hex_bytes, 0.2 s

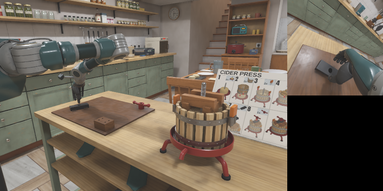R -426 345 1122, 0 100 0, -53 0 85, 54, tips 15 12 125, 21 81 126, 4 81 126, -12 81 121, -27 84 109. Base. Camera 414, -1 28 96, 100 3 0

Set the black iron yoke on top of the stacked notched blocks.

7FD7F8825800800800701800800800800800800800800800800800800800800800800800800
